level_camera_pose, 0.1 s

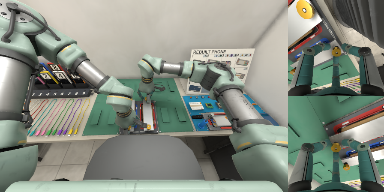R 17 472 400, 0 100 0, -77 0 -64, 34, tips 0 -25 147, 22 13 146, -22 12 146. L -78 472 207, 0 100 0, 2 0 -100, 34, tips 0 25 146, 22 -13 146, -22 -13 146. Base. Head 0 48. Camera 523, 0 75 67, 100 0 0
R504618350500600500423500436034t500500500i500500500m500500500 L480618302500600500502500400034t500500500i500500500m500500500 B500500500 E500500

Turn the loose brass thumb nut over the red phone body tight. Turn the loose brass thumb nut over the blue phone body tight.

R504618350500600500477500403034 L480618302499600501561501421034t500499500
